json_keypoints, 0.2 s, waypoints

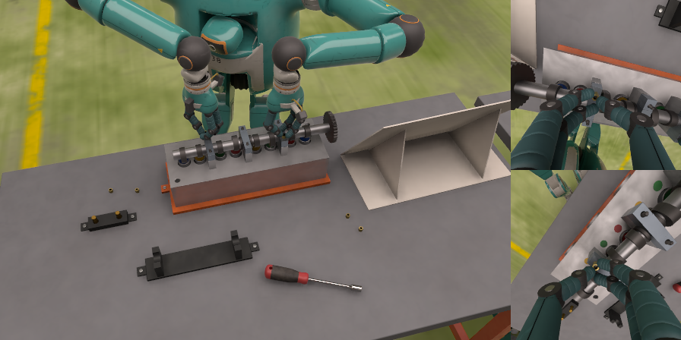R 458 -16 173, 1 0 -100, 43 90 0, 0, tips 0 -9 145, 12 10 147, -12 4 144. L 436 179 173, 0 -2 -100, 51 -86 1, 0, tips 0 9 145, 12 -10 147, -12 -2 144. Base. Camera 1212 206 991, -62 -8 -78, -11 99 -1
{"right": {"points": [457.4, -15.9, 293.4, 453.8, -25.4, 173.4, 462.5, -7.3, 173.4], "thumb": [0.0, -9.4, 145.0], "index": [11.5, 9.7, 147.1], "middle": [-11.5, 3.8, 144.4]}, "left": {"points": [436.6, 180.6, 293.0, 441.3, 169.9, 173.1, 431.1, 187.1, 172.9], "thumb": [0.0, 8.9, 144.9], "index": [11.5, -10.1, 147.1], "middle": [-11.5, -2.3, 144.4]}, "base": [0.0, 0.0, 0.000]}

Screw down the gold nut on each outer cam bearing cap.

{"right": {"points": [454.4, -16.8, 293.5, 447.1, -23.0, 173.5, 463.4, -11.4, 173.5], "thumb": [0.0, -4.4, 142.5], "index": [11.5, 3.5, 144.6], "middle": [-11.5, 3.9, 145.0]}, "left": {"points": [435.5, 184.0, 293.2, 435.5, 172.0, 173.4, 434.9, 192.0, 173.0], "thumb": [0.0, 2.6, 142.2], "index": [11.5, -0.5, 143.2], "middle": [-11.5, -2.1, 143.8]}, "base": [0.1, 0.2, 0.000]}
